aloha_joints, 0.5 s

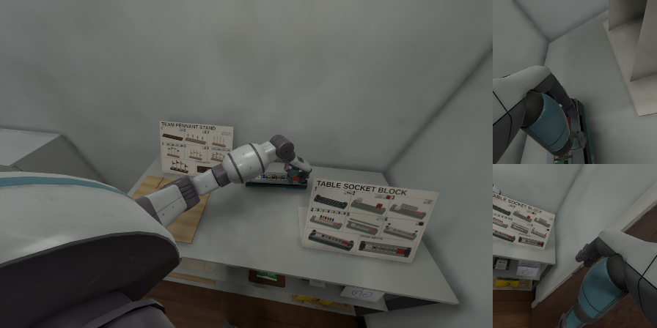R joints -56 51 130 138 117 -101 15, 149 -498 589, 0 0 -100, 100 0 0, 119, tips 21 -14 152, 30 130 154, 6 130 154. L joints 45 32 -36 92 53 -68 -15, 722 142 76, -1 2 -100, -69 73 2, 15, tips 22 -32 153, 23 -81 154, 8 -54 93. Torso joints 547. Base. Head 34 44. Camera 123 47 730, 59 40 -70, 56 -83 0
[0.792, 0.552, -0.624, 1.611, 0.917, -1.189, -0.269, 0.13, 0.022, -0.032, 0.153, 0.023, -0.081, 0.154, 0.008, -0.054, 0.093, -0.979, 0.893, 2.261, 2.411, 2.047, -1.759, 0.265, 1.00, 0.021, -0.014, 0.152, 0.030, 0.130, 0.154, 0.006, 0.130, 0.154, 0.547, 0.000, 0.000, 0.000, 0.598, 0.772]

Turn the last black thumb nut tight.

[0.851, 0.494, -0.642, 1.513, 0.913, -1.186, -0.293, 0.14, 0.022, -0.032, 0.153, 0.023, -0.083, 0.155, 0.008, -0.055, 0.092, -0.979, 0.893, 2.267, 2.414, 2.050, -1.761, 0.268, 1.00, 0.021, -0.014, 0.152, 0.030, 0.130, 0.154, 0.006, 0.130, 0.155, 0.547, 0.000, 0.000, 0.000, 0.597, 0.772]
